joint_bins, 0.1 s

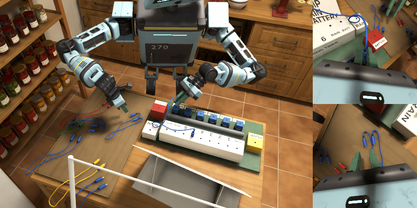R joints 108 54 -86 103 -76 82 -71, 469 -227 86, -15 31 -94, 88 48 1, 26. L joints 77 40 -58 126 -120 61 12, 459 31 120, 34 -68 -65, -90 -44 0, 13. Torso joints 420. Base. Camera 1311 -75 1023, -68 0 -73, 0 100 1

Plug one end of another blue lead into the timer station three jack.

122 126 126 128 123 122 129 59 126 129 128 130 126 128 129 0 128 128 128 128
